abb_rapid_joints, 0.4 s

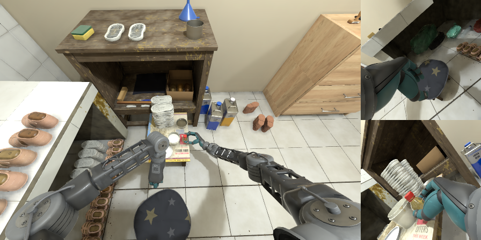R joints 23 29 -71 36 45 52 89, 538 -244 320, 45 87 -19, 89 -44 11, 32, tips 18 23 125, 20 70 126, 4 69 125, -12 66 121. L joints 68 12 -97 85 94 -104 -136, 363 25 494, 0 -1 -100, 83 -56 1, 36, tips 15 -21 124, 23 -72 126, 6 -72 125, -10 -40 66. Torso joints 26. Base. Camera 221 -32 1176, 47 -25 -85, -46 -89 0
T_ROB_R: MoveAbsJ [23.1,28.6,-71.3,36.2,45.3,51.8,89.2], vmax, fine, tool0;
T_ROB_R: g_MoveTo 31.7;
T_ROB_R: Set_thumb [17.8,22.9,124.7];
T_ROB_R: Set_index [19.9,70.1,125.7];
T_ROB_R: Set_middle [4.0,69.0,125.3];
T_ROB_R: Set_ring [-12.3,66.1,120.8];
T_ROB_L: MoveAbsJ [67.9,11.6,-96.5,85.5,94.4,-104.4,-136.3], vmax, fine, tool0;
T_ROB_L: g_MoveTo 35.6;
T_ROB_L: Set_thumb [14.9,-21.4,124.5];
T_ROB_L: Set_index [23.2,-71.8,125.5];
T_ROB_L: Set_middle [6.1,-72.2,125.4];
T_ROB_L: Set_ring [-9.9,-40.0,66.0];
Set_torso [26.2];
Set_base [0.0,0.0,0.0];

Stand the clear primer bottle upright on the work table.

T_ROB_R: MoveAbsJ [23.0,28.6,-71.3,36.2,45.3,51.7,89.2], vmax, fine, tool0;
T_ROB_R: g_MoveTo 36.0;
T_ROB_R: Set_thumb [18.0,19.3,124.8];
T_ROB_R: Set_index [20.0,73.5,125.7];
T_ROB_R: Set_middle [3.8,72.2,125.4];
T_ROB_R: Set_ring [-12.3,69.6,120.8];
T_ROB_L: MoveAbsJ [67.9,11.7,-96.5,85.6,94.4,-104.4,-136.2], vmax, fine, tool0;
T_ROB_L: g_MoveTo 35.4;
T_ROB_L: Set_thumb [15.2,-21.7,124.5];
T_ROB_L: Set_middle [6.1,-71.8,125.4];
T_ROB_L: Set_ring [-9.9,-40.0,66.2];
Set_base [0.1,0.1,0.0];
